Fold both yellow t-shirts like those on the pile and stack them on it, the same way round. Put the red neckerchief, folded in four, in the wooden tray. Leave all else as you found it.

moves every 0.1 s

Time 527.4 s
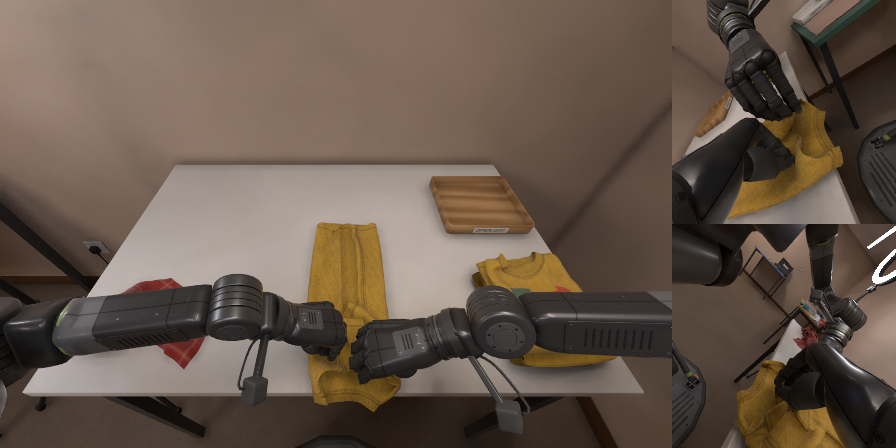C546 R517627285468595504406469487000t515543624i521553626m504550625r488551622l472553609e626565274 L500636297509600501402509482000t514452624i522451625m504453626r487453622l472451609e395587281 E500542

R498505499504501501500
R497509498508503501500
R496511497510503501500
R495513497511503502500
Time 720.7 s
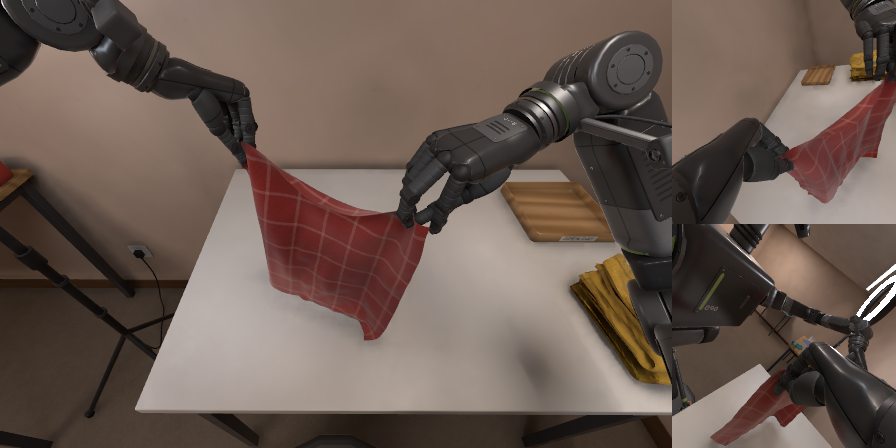C546 R531560307460591486417458464000t509559617i520537620m504567625r487552622l473554609e609579288 L470557340521597487430505429000t515457625i521448626m504452626r488453622l473451609e388534281 E500542

R484488493500505496500 L504489518505510502500
R482488491501506496500 L505488519505510502500
R479488489501506495500 L506489519505511502500
R477489488501505496500 L507490518505511502500
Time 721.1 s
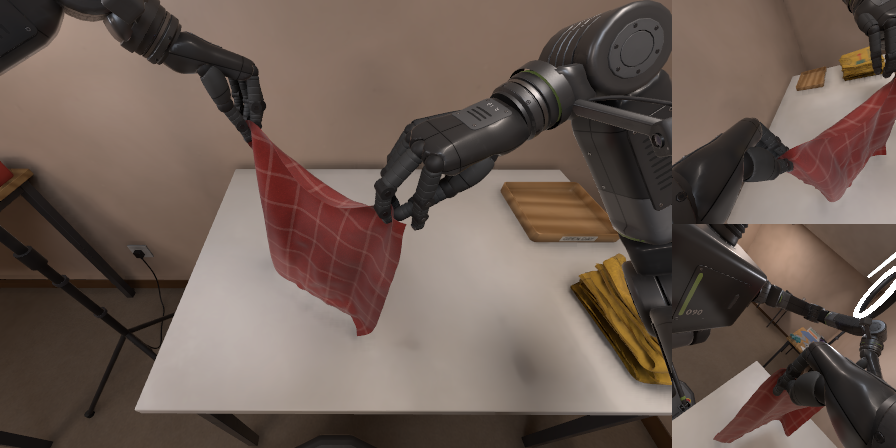C546 R524556304465593490412463469000t509559617i520537620m504567625r487552622l473554609e607573292 L471553348516598490420507440000t514457625i521448626m504452626r488453622l473451609e394533287 E500542

R476491488500505496500 L508492516505511502500
R476492487500505496500 L508493514505511502500
R476494488501505496500 L508495512505510502500
R476495490501505496500 L508497509505510502500
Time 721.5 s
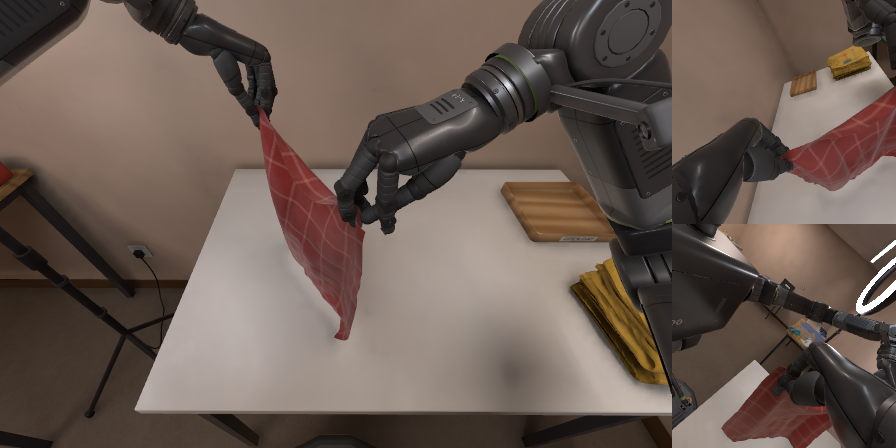C546 R515553300471595492408470476000t509559617i520537620m504567625r487552622l473554609e602568297 L474550355512599495412509454000t514457625i521448626m504452626r488453622l473451609e402533293 E500542

R476497491501506496500 L508498507505511502500e515496509
R475498492501507496500 L508498505504511501500
R474498492501507497500 L509498504504511501500
R474498493501506497500 L510499503504511501500
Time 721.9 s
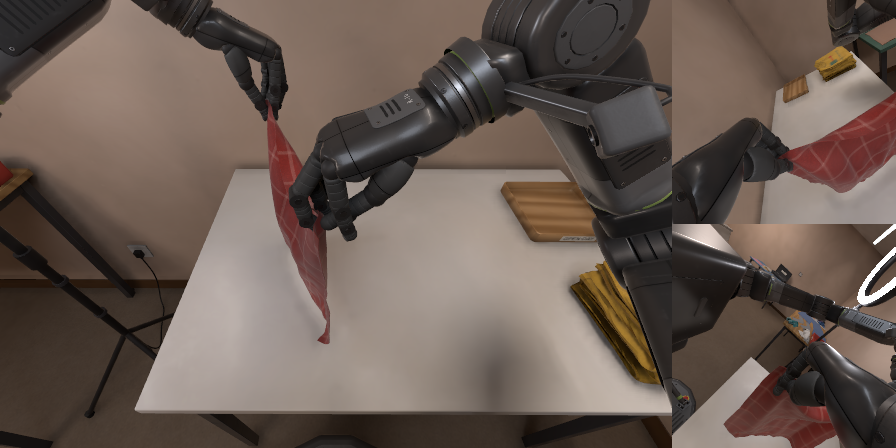C546 R503552297476597496404476484000t509559617i520537620m504567625r487552622l473554609e595562302 L478550359510600499405509470000t514457625i521448626m504452626r488453622l473451609e408532296 E500542

R473498493501506497500 L510499503504512501500
R473499493500507497500e482482509 L510499503503511501500
R475499494500506498500 L509499501503510501500
R478498495501505498500 L508499500503509500500
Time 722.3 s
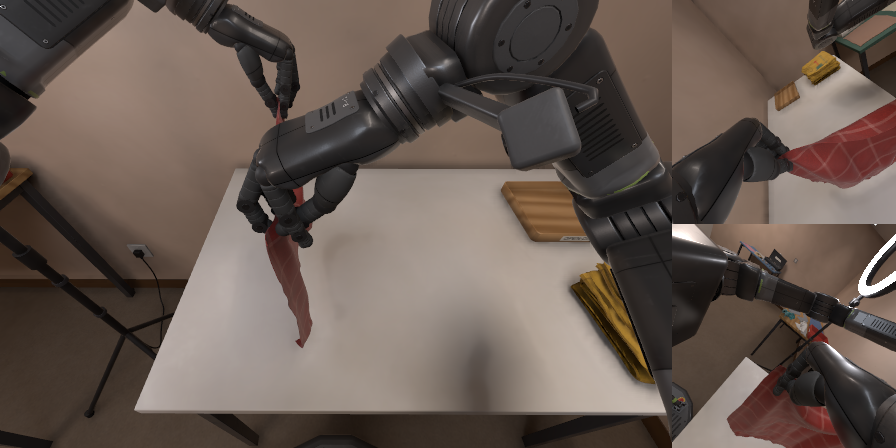C547 R493552294481598498402480493000t509559617i520537620m505567625r487552622l473554609e588555305 L481550360508600503401509485000t514457625i521448626m504452626r488453622l473451609e414532299 E500542

R483498496501504498500 L507498499502507500500
R488499497 L505499499501505500500
R494500498500502500500
hold
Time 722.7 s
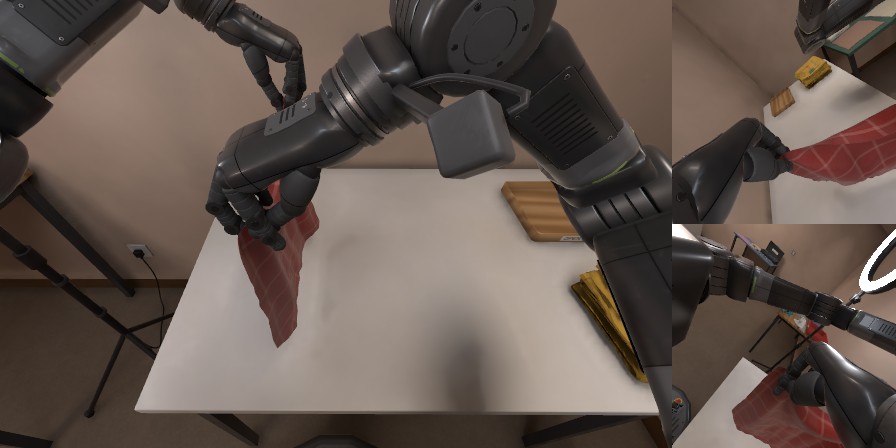C547 R487552294483598499402483496000t509559617i520537620m505567625r487552622l473554609e583552307 L483550361509600504401509493000t514457625i521448626m504452626r488453622l473451609e416533301 E500542

hold
hold
hold
hold
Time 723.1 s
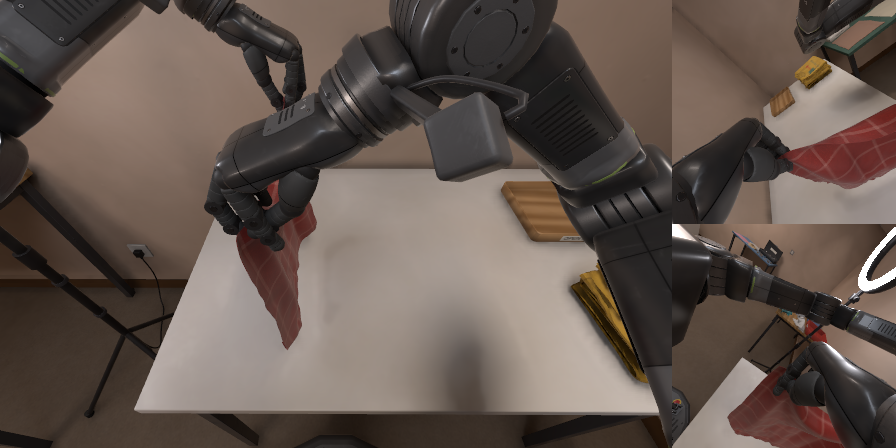C547 R487552293482598499402482497000t509559617i520537620m505567625r487552622l473554609e583551307 L483550361509600504401509493000t514457625i521448626m504452626r488453622l473451609e416533301 E500542

hold
R501498498
hold
hold
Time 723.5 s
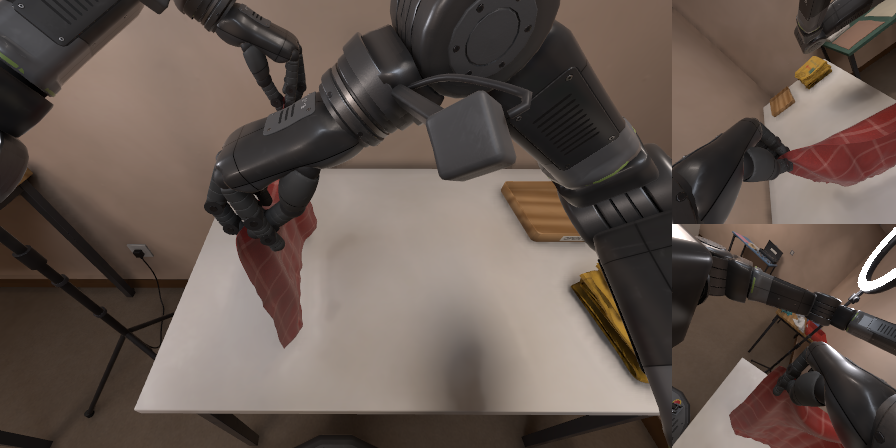C547 R487551293482598499402482497000t509559617i520537620m505567625r487552622l473554609e583551307 L483550361509600504401509493000t514457625i521448626m504452626r488453622l473451609e416533301 E500542

hold
hold
hold
hold
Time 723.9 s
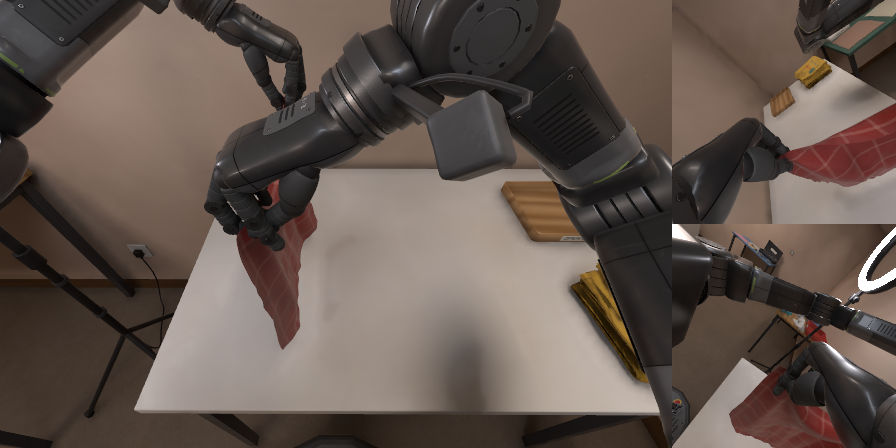C547 R487551293482598499402482497000t509559617i520537620m505567625r487552622l473554609e583551307 L483550361509600504401509493000t514457625i521448626m504452626r488453622l473451609e416533301 E500542

hold
hold
hold
hold
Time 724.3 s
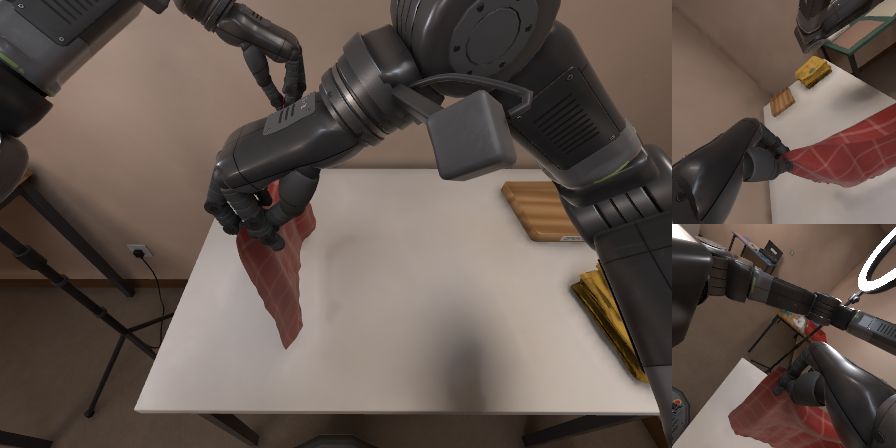C547 R487551293482598499402482497000t509559617i520537620m505567625r487552622l473554609e583551307 L483550361509600504401509493000t514457625i521448626m504452626r488453622l473451609e416533301 E500542

hold
hold
hold
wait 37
L500499499501499501500
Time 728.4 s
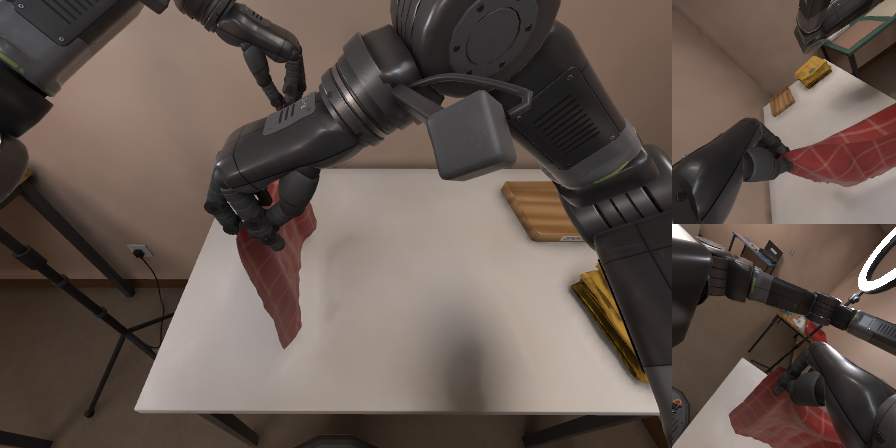C547 R487551293482598499402482497000t509559617i520537620m505567625r487552622l473554609e583551307 L483550361509600504401509493000t514457625i521448626m504452626r488453622l473451609e416533301 E500542

R500500499
L500499499501498501500
R499501498 L500500499501497501500
L499500499502496501500
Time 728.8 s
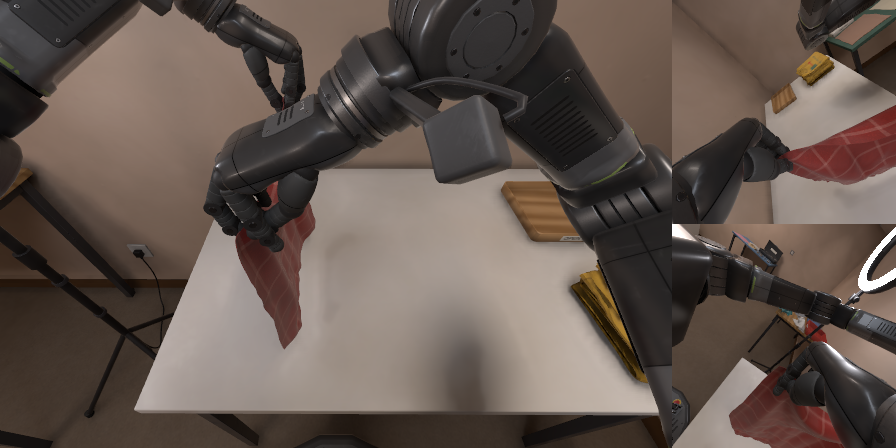C547 R487552293482598499402482497000t509559617i520537620m505567625r487552622l473554609e583552307 L483550361507600505401508490000t514457625i521448626m504452626r488453622l473451609e415532300 E500542

R499501498 L499500500502495501500
R499501498500501500500 L499500500502495501500
R499501498 L499501500502495501500
R499500499 L499501499502495501500
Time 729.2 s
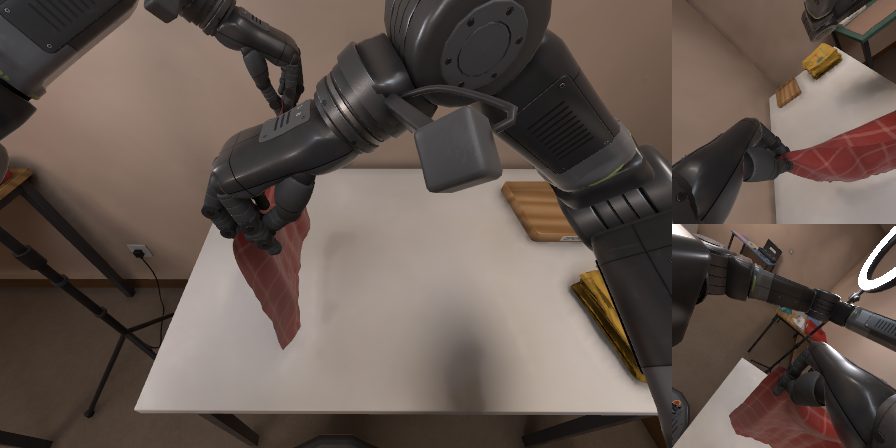C547 R486552293482598500402482498000t509559617i520537620m505567625r487552622l473554609e582552307 L482551361505599509402507483000t514457625i521448626m504452626r488453622l473451609e413532299 E500542

R499501499500501500500 L500500499502495501500
R498501498 L500500499503495501500
R499501498 L499500499502495501500
R499501498 L499501500502495501500e496496497
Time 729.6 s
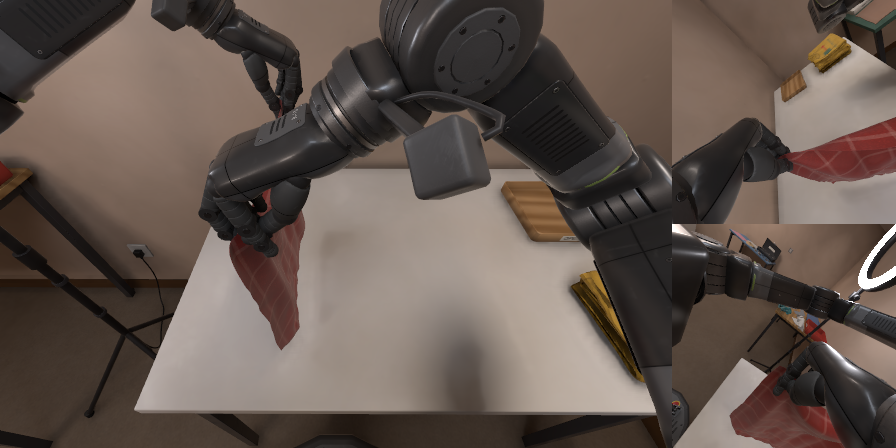C547 R486553293482598500402482499000t509559617i520537620m505567625r487552622l473554609e582552307 L482551362503599512403506476000t514457625i521448626m504452626r488453622l473451609e410532298 E500542

R499501499500501500500 L499501500502495501500
R499501498 L500501499502496501500
R499500498 L500500499502496501500
hold
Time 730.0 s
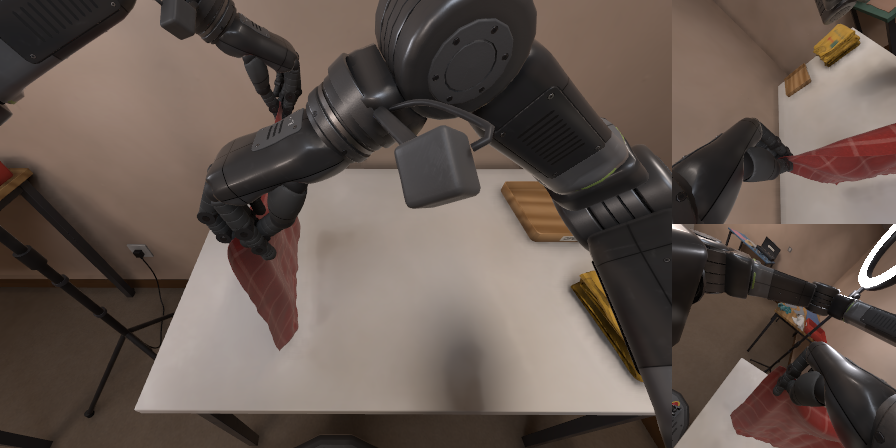C547 R485554293482598500402482500000t509559617i520537620m505567625r487552622l473554609e582552307 L481552362501599514405505470000t514457625i521448626m504452626r488453622l473451609e409531297 E500542

R500499499 L500499499501498500500
hold
L500499499
hold
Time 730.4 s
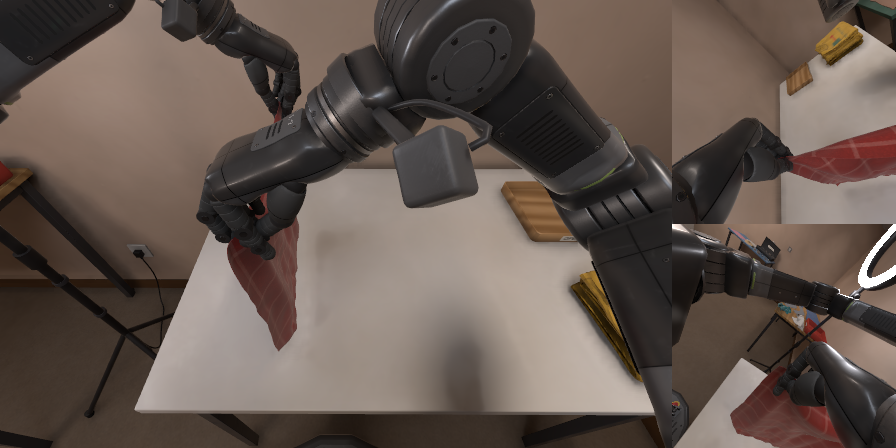C547 R485554293482598500402482500000t509559617i520537620m505567625r487552622l473554609e582552307 L481552362501599515405506469000t514457625i521448626m504452626r488453622l473451609e408531296 E500542

hold
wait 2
R502500499500499500500 L502499499500500501500
R504501500500497501500 L504500499
R508502501500494501500 L508501499499501501500
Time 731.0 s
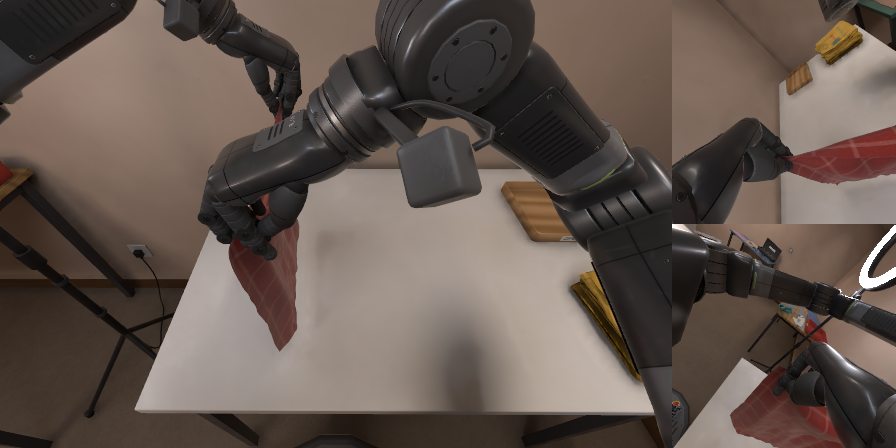C547 R485554293482598499402482498000t509559617i520537620m505567625r487552622l473554609e582553307 L482552362500599515405505469000t514457625i521448626m504452626r488453622l473451609e409530297 E500542

R511503501500492502500 L511503499499501502500
R514506501500490502500 L514506500499501502500
R516508501500489502500 L515508500499501502500
R518510500500489502500 L517509499498502502500
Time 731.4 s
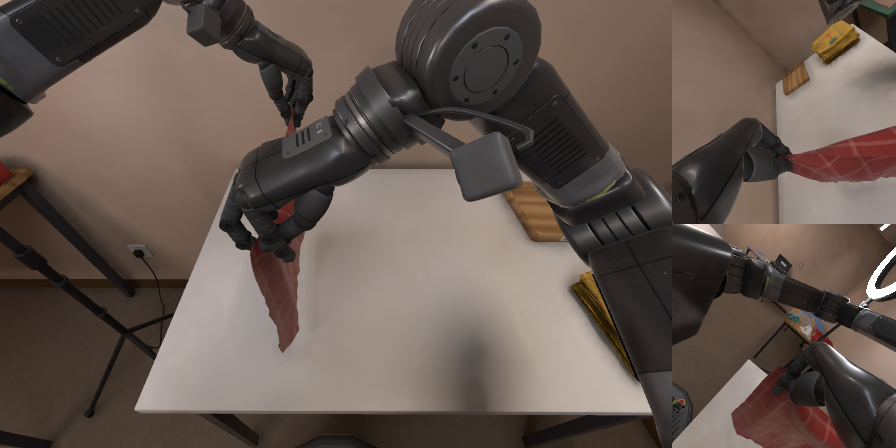C547 R490557293480598497403479485000t509559617i520537620m504567625r487552622l473554609e586559306 L486555363498599513404502471000t514457625i521448626m504452626r488453622l473451609e413531299 E500542

R519511500500490503500 L518510499498502503500
R521514499499494503500 L521513499499501503500
R522517499499498503500 L522516499500500503500e516499507
R524520499499500503500 L524519499500500503500
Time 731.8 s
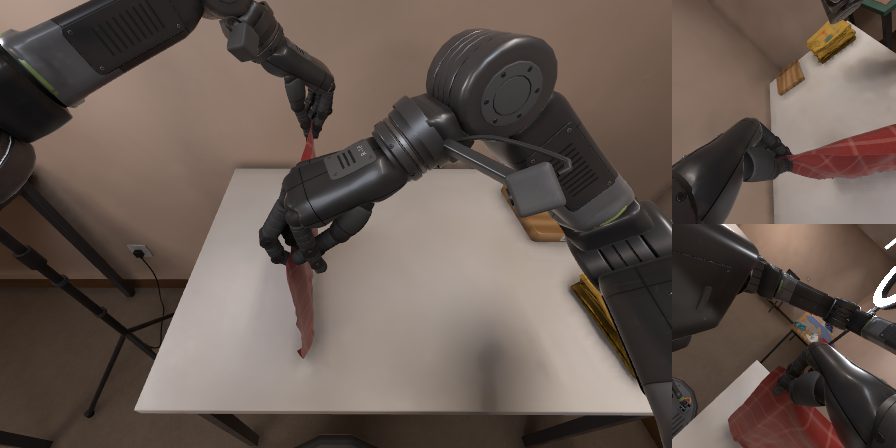C547 R498563294476597494406475477000t509559617i520537620m504567625r487552622l473554609e593568301 L494561363494599511404498473000t514457625i521448626m504452626r488453622l473451609e419531302 E500542

R524522499499500503500 L525520498499500503500
R525524499499500503500 L525524498499500503500
R524522499499500503500 L524522500500500503500
R522522499 L523522499500500503500
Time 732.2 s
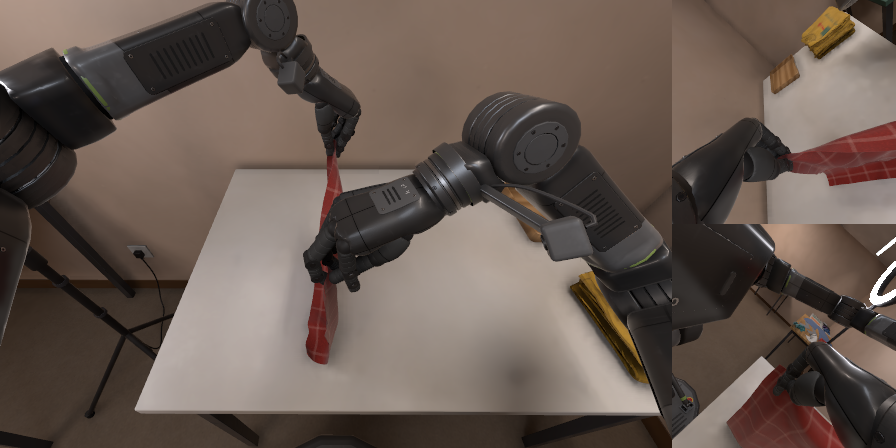C546 R506571294472596493407471477000t509559617i520537620m504567625r487552622l473554609e604578292 L502569363491599510404494473000t514457625i521448626m504452626r488453622l473451609e426534305 E500542

R521522499500500502500 L522521499499500503500
R521523499500500502500 L521521499499500503500
R521523499499500502500 L521522499500500503500
R521523499499499502500 L521522499500500503500e521505504
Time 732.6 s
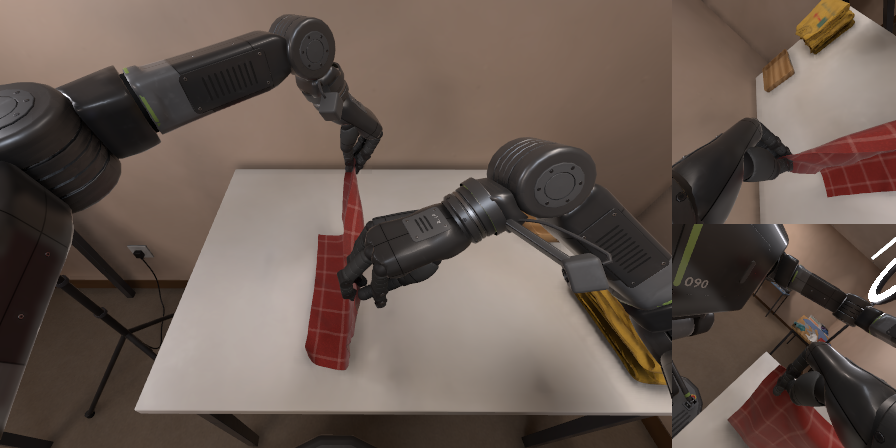C546 R516582294468595492408467477000t509559617i520537620m504567625r487552622l473554609e613585281 L512579363486599509404488473000t514457625i521448626m504452626r488453622l473451609e434537308 E500542

R521522499 L521522499499500503500e524505504
R521522499500500502500 L521521499
R520522499500500502500 L521522499500500502500
R520523499499500502500 L520522499500500502500
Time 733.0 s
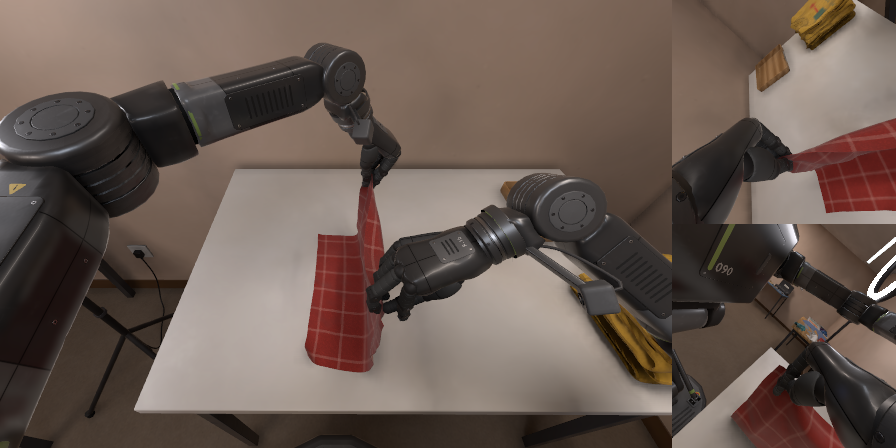C546 R525591294465593492409464477000t509559617i520537620m504567625r487552622l473554609e621588269 L521588363482598507405485473000t514457625i521448626m504452626r488453622l473451609e443539309 E500542

R521522499 L521521499500500502500
R521522499500500501500 L522521499500500502500
R521521499500500501500 L522520499500500502500
R519519499e512495478 L520519498500500502500e526517500
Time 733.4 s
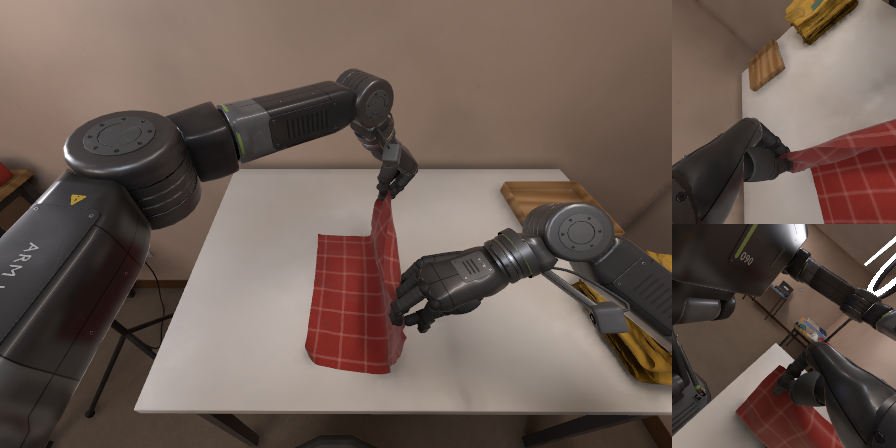C546 R532599294463593491410462477000t509559616i520537620m504567626r487552622l473554609e626589258 L529596363479598507405482473000t514457625i521448626m504452626r488453622l473451609e454544310 E500542

R517516499500500501500e510494482 L516516499500500502500
R512512499e507495487 L512512499
R508508499 L508508499
R504504500t510520487 L504503499500500500500
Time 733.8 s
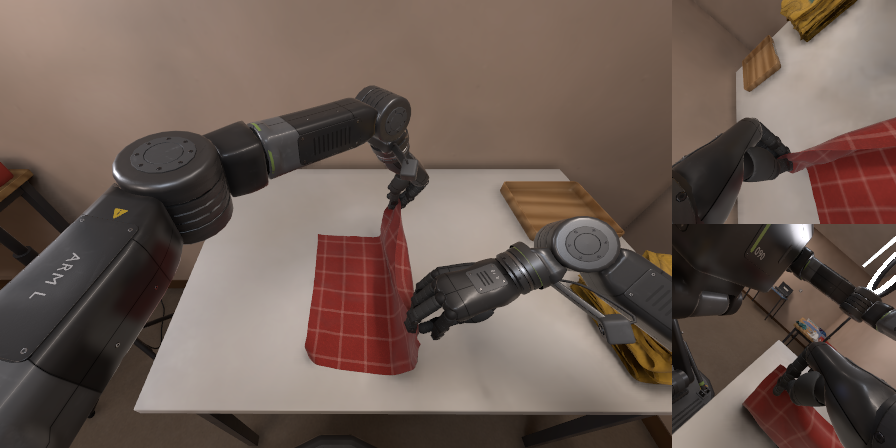C546 R539606294462592491411461478000t509560616i520537620m504567626r487552622l473554609e629587252 L536603363477597506406479473000t514457625i521448626m504452626r488453622l473451609e461549309 E500542

hold
R499499499
hold
hold
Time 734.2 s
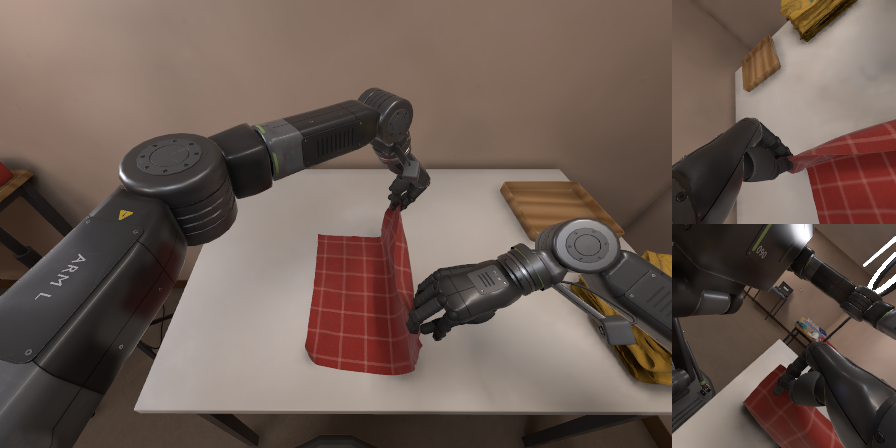C546 R540606294462592491411461478000t509560616i520537620m504567626r487552622l473554609e630587252 L536604363477597506406479473000t514457625i521448626m504452626r488453622l473451609e462549309 E500542

hold
hold
R497499499 L498499499
hold
L498499499
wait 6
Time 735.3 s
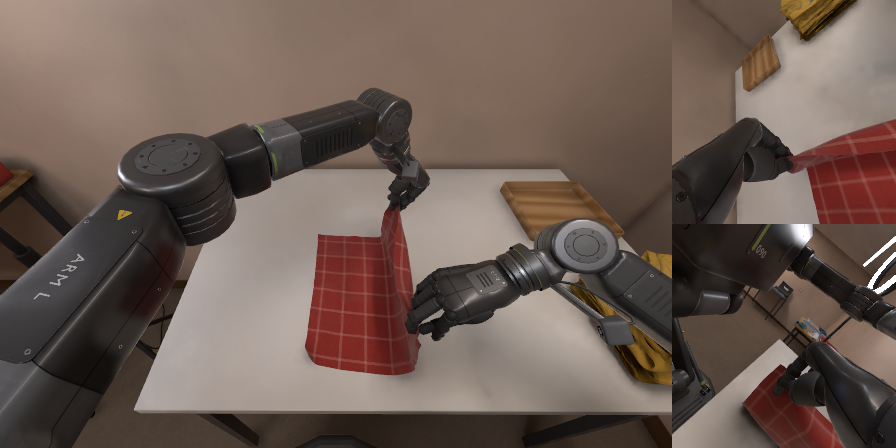C546 R539606294462592491411461478000t509560616i520537620m504567626r487552622l473554609e629587252 L536604363477597506406479473000t514457625i521448626m504452626r488453622l473451609e462549309 E500542

R496498500500500499500 L497498499500500499500
R493497501501500497500 L494498500500501497500
R489497501501500494500 L490499501501502494500
R486497501502501492500 L487499502501502493500
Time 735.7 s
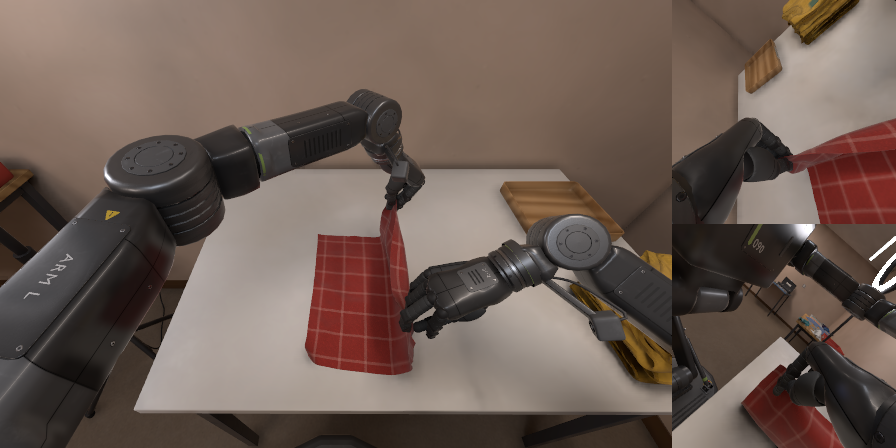C546 R537606294467594492409466478000t509560617i520537620m504567626r487552622l473554609e628588256 L533604363482598507405484475000t514457625i521448626m504452626r488453622l473451609e457550310 E500542

R482497502502501491500 L484499502502502491500
R480497502503501490500 L483499502502502490500
R478498502503501489500 L481499502502503489500
R478498502503501489500 L481499502502503489500
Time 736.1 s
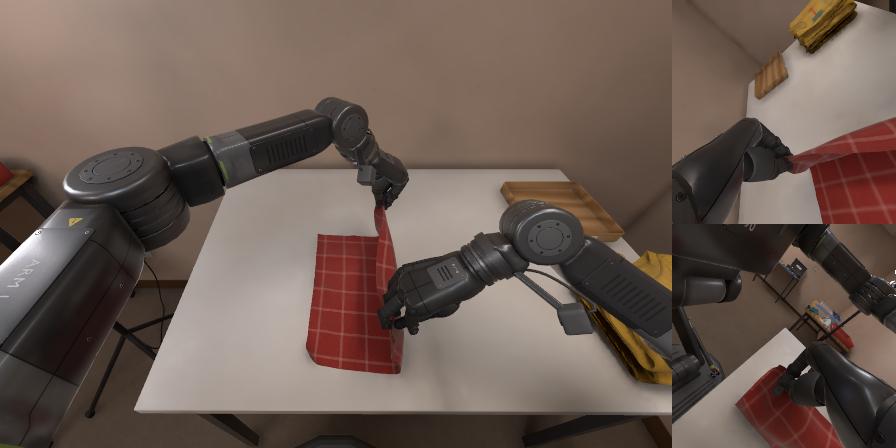C546 R531606296479598495405479478000t509559617i520537620m504567625r487552622l473554609e622589266 L528604365494599510403496477000t514457625i521448626m504452626r488453622l473451609e445554310 E500542

R478499502503501490500 L480501502501503489500
R478501502502501490500 L480503502501503490500
R478505502502501490500 L479506503501503490500
R477508502502501490500 L479509503501503490500e476517494
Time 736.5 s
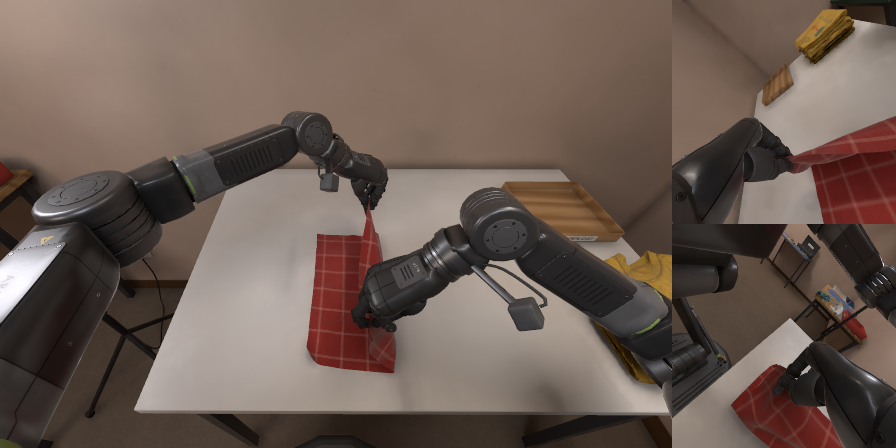C546 R522607297495600499402495479000t509560616i520537620m504567625r487552622l473554609e613590277 L520606366511599512402513482000t514457625i521448626m504452626r488453622l473451609e434561309 E500542

R477510502503501491500 L478512503501503491500
R477511502503502491500 L479513502501503491500
R478512502502502491500 L479514502501503490500
R480512501502501491500 L480514502501503490500
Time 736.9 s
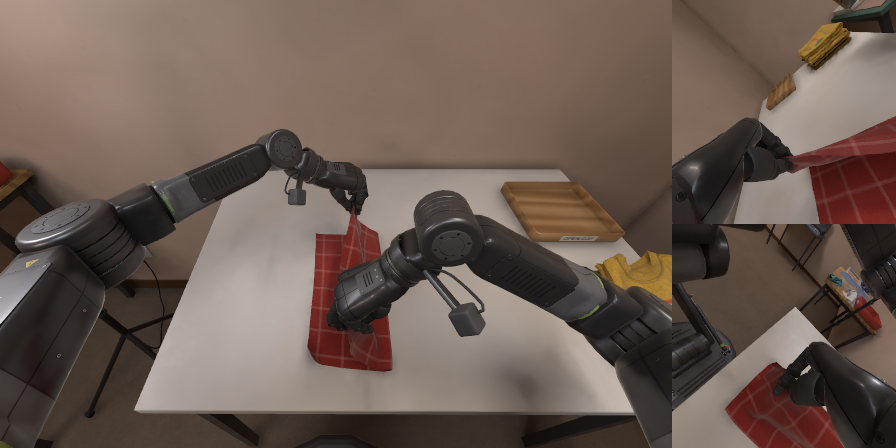C546 R513612298508600501402508481000t509560616i520537620m504567625r487552622l473554609e603591286 L513611368524596513404526486000t514457625i521448626m504452626r488453622l473451609e425569305 E500542

R480513501502501491500 L480515502500502490500
R480513501502501491500 L482515501500503490500
R481514501502501492500 L482516502500503491500
R482514501502500492500 L483517502501503491500
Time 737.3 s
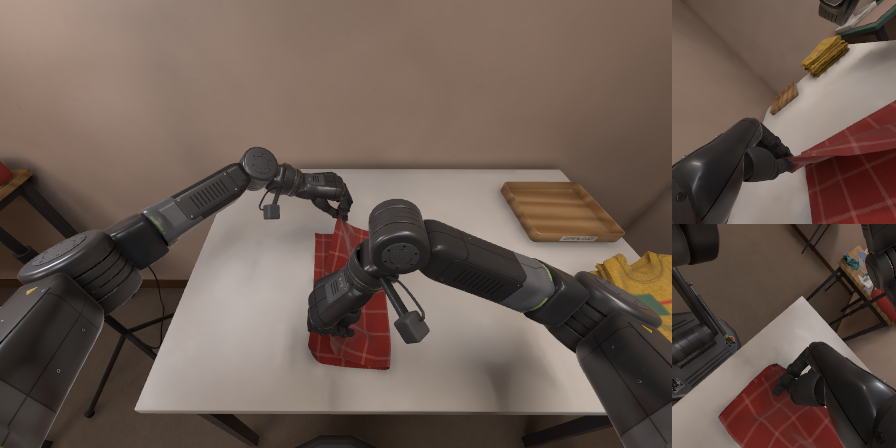C546 R506618299521598504404521482000t509560616i520537620m504567625r487552622l473554609e592591293 L506618369537592512408538490000t514457625i521448626m504452626r488453622l473451609e421579301 E500542

R484515501502500492500 L484517501500502491500
R484516501502501492500 L485517501500502491500
R485517500502501492500 L486518500500502490500
R487517500502501493500 L488519500500502490500
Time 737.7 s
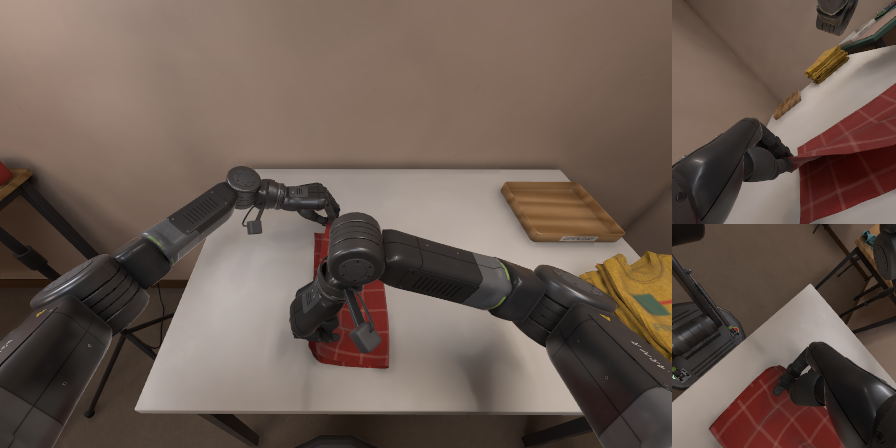C546 R500625300532595505407532484000t509560616i520537620m504567625r487552622l473554609e582592296 L500625369550586511414551493000t514457625i521448626m504452626r488453622l473451609e421588297 E500542

R489516500502501493500 L490518500500502491500
R491514499501501494500 L492515501500501492500
R493511499501501496500 L494512500500501494500
R496507499501500497500 L496508499500501496500
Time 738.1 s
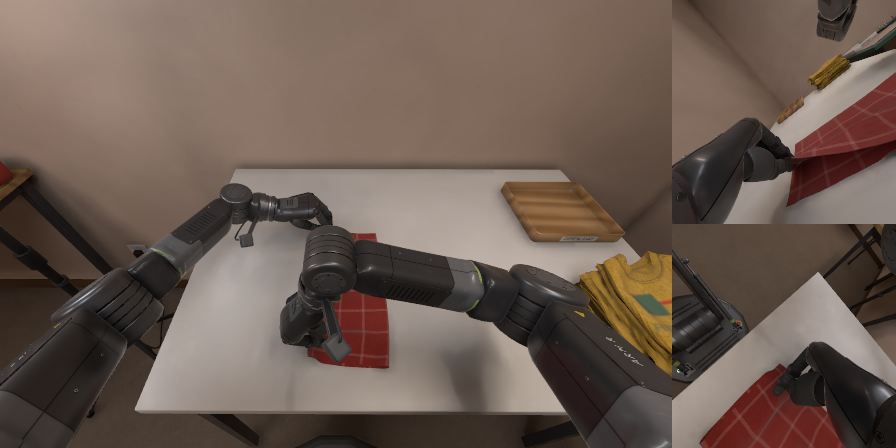C547 R497631300539592506409540486000t509560616i520537620m504567625r487552622l473554609e575593298 L498631369559580509420559494000t514457625i521448626m504452626r488453622l473451609e425593295 E500542

hold
R500500499
hold
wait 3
R501499499 L501499500
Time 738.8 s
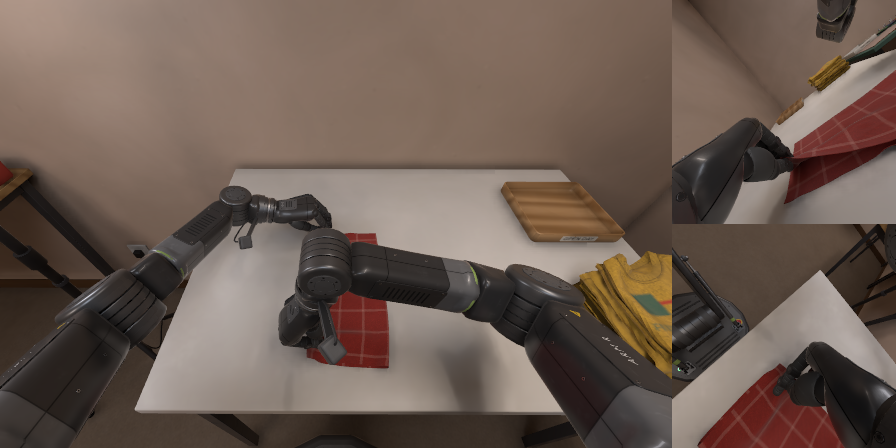C546 R497631300540591507410541485000t509560616i520537620m504567625r487552622l473554609e574593298 L497632369559580509420560494000t514457625i521448626m504452626r488453622l473451609e426594295 E500542

R502500499 L502499500
hold
hold
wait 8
R500500499 L500500499
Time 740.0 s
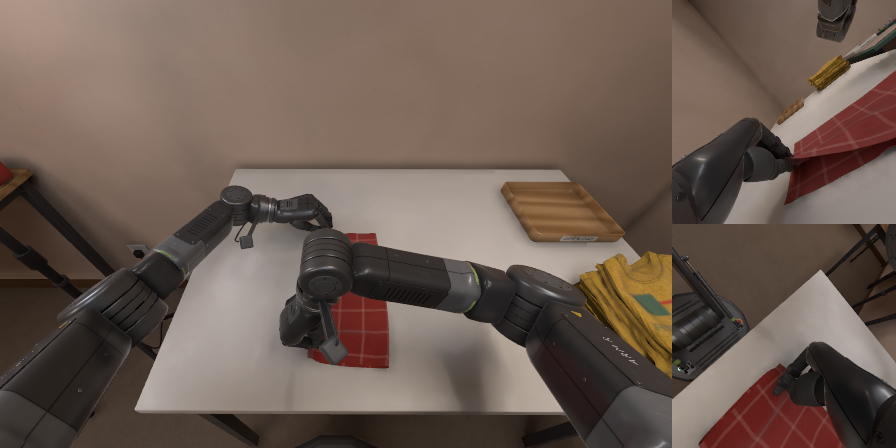C546 R497631300540591507410541485000t509560616i520537620m504567625r487552622l473554609e574594298 L497632370559580509420560494000t514457625i521448626m504452626r488453622l473451609e426594296 E500542

R499501499 L499501498
R499502499 L499502498
R499502500 L499501498
R500502500 L500502498
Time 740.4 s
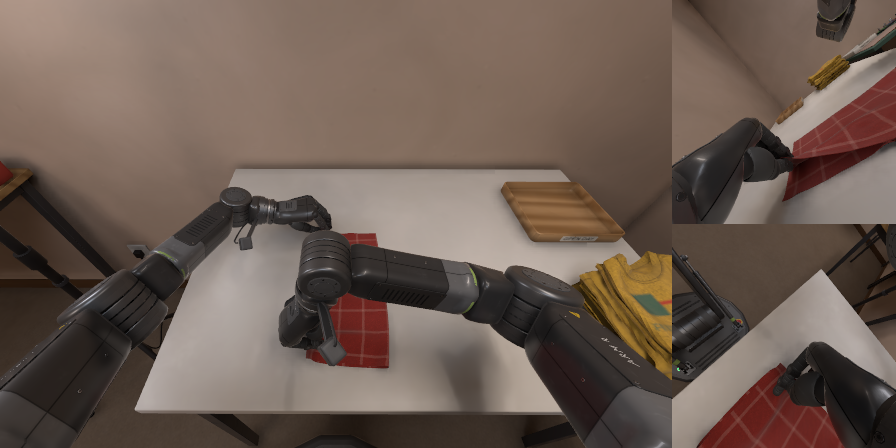C546 R497632300540591507410541485000t509560616i520537620m504567625r487552622l473554609e574594298 L497633369559580509420560494000t514457625i521448626m504452626r488453622l473451609e426594295 E500542

R500502499 L500501498
hold
L500499499
hold
hold
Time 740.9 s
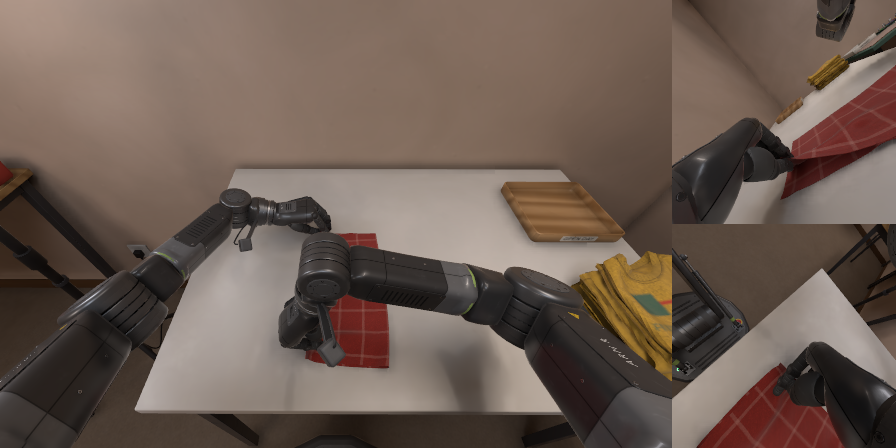C546 R497633300540591507410541485000t509560616i520537620m504567625r487552622l473554609e574594297 L497634369559580509420560494000t514457625i521448626m504452626r488453622l473451609e426595295 E500542

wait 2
R500499500
R499499500t509511493i500496497m500491496r500503500l499503500 L500498499t502484494i499510496m500502498r500496500l499497501
R498499499t507490503i501513504m500495498r500509501l499507500 L499498499t501499498i500498499m500492499r499490500l498490501
R498499499t504472507i502524505m500499499r500513500l500511500 Lt501513499i500487500m500485500r500486500l499484501
R498499499t505468508i501525505m500501500r501509500l500509500 L499498499t501516499i499488499m500487500r500483501l500482500
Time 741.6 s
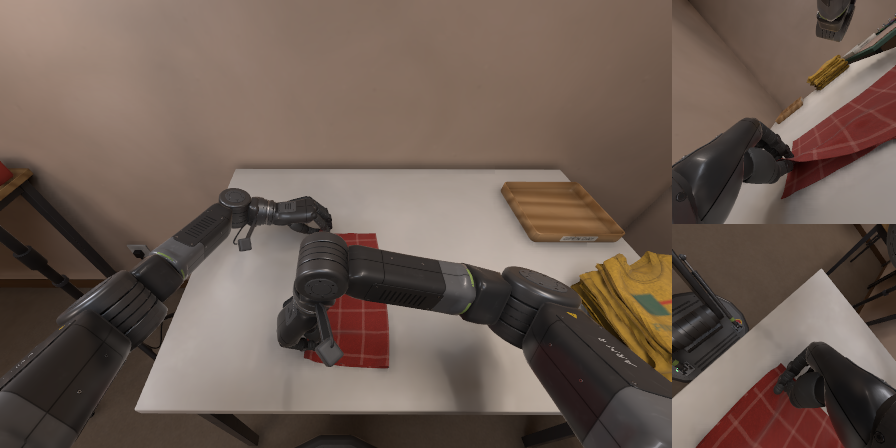C546 R496633300540591507410541485000t510554617i520543621m504566625r487560622l472560609e573594298 L496633369559580509420560494000t514459624i522445626m504445625r487445622l471442610e426595295 E500542

R498498499t505465508i501519504r500508500l500509500 L499497499t501517499i499486499m500486500r500489500l501489499
Rt504483503i500513502l500506500 Lt500508500i500494500m500493500r500493500
R499499499t502496501r500503500 Lt500502500m500497500
R498499499 L500498499
